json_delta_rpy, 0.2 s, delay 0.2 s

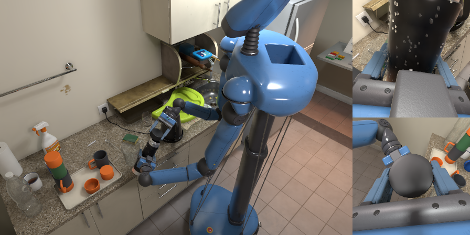R 460 68 1176, 49 78 -40, 85 -32 41, 68. L 520 102 1037, 18 -95 -24, -88 -4 -48, 76. Base. Camera 241 1067 2167, 8 -76 -65, -99 -11 0

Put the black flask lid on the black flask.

{"right": {"position": {"x": 0.7, "y": 3.3, "z": -4.7}, "rotation": {"roll": -1.1, "pitch": 0.1, "yaw": -0.7}, "grip": 0.62}, "left": {"position": {"x": 0.3, "y": 0.1, "z": 0.0}, "grip": 0.71}}
